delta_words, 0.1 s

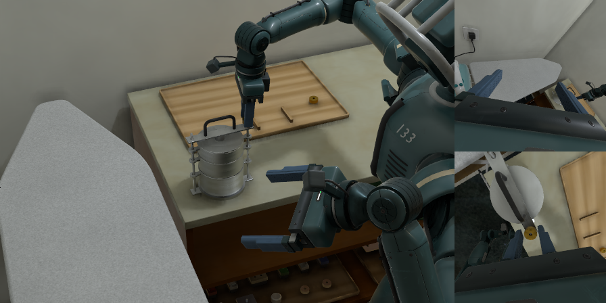R 23 1013 1471, -6 100 -1, -15 0 99, 31. L 37 749 849, -81 40 43, 34 -28 90, 110. Base. Camera 1199, -1 60 80, 100 2 0

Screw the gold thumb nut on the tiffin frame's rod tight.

R right 2 tipaway 1 ccw 1 tipright 3 open 3 L right 0 B500500500
